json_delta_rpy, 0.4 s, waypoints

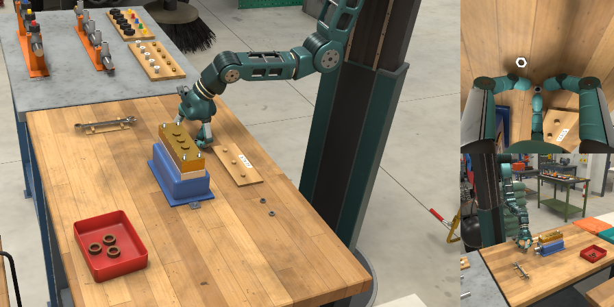R 390 -256 -2, -1 0 -100, -62 79 0, 24, tips 0 -21 137, 18 10 136, -17 10 136. Base. Camera 1417 469 807, -72 -43 -55, -56 82 9

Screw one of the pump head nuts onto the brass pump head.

{"arm": {"rotation": {"roll": 0.1, "pitch": -0.3, "yaw": 0.1}, "grip": 0.10, "thumb": {"thumb_x": 0.0, "thumb_y": 6.0, "thumb_z": 0.0}, "index": {"index_x": -4.0, "index_y": -2.0, "index_z": 0.0}, "middle": {"middle_x": 4.0, "middle_y": -2.0, "middle_z": 0.0}}, "base": {"forward": 0.3, "left": 0.0, "turn_left": 0.1}}
